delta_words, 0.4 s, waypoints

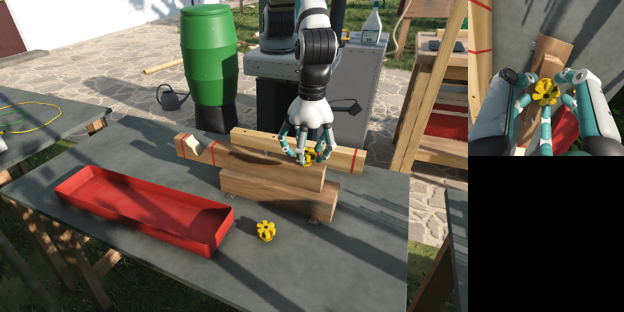R 157 409 606, 0 100 0, -89 0 -45, 56, tips 0 -36 147, 34 -11 147, 21 30 147, -21 29 147, -35 -11 147. Base. Camera 584, -3 56 83, 100 6 0

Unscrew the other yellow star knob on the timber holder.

R right 0 cw 50 open 1t500500500i501500500m500500500r500500500l500500500 B500500500
